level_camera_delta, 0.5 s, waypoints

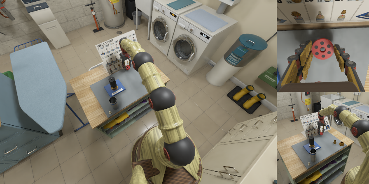R -111 868 790, 0 100 1, 82 -1 58, 52. Camera 1732, 0 87 49, 100 0 0

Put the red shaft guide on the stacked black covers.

R433373358499500500492
